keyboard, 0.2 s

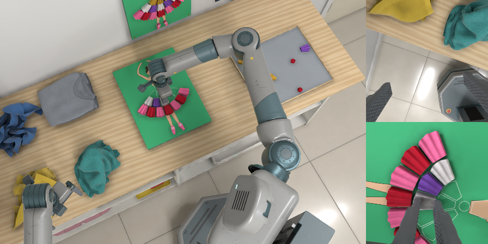R -107 1630 702, 1 100 -1, -43 2 90, 24. L -413 1375 185, 0 100 0, 59 0 81, 128. Base. Camera 2479, -1 94 34, 100 1 0

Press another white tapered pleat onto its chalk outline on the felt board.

-
